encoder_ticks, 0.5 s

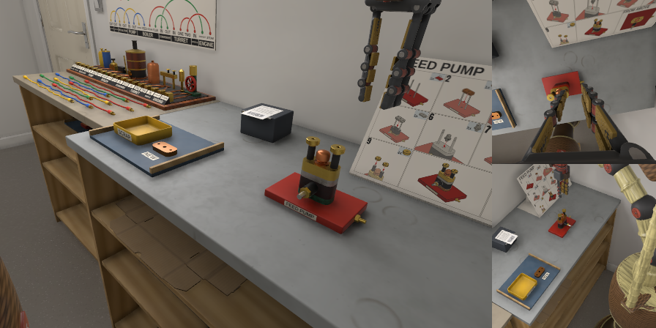R joints 0 32 15 68 -1 64 169, 741 -1 1091, 0 -1 -100, 19 -98 1, 33. Torso joints 267. Camera 312 -327 1194, 45 77 -45, 88 -48 6
2048,2411,2221,2820,2041,2782,3972,33,267

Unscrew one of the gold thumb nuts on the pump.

2028,2346,2260,2908,2043,2720,3950,33,267
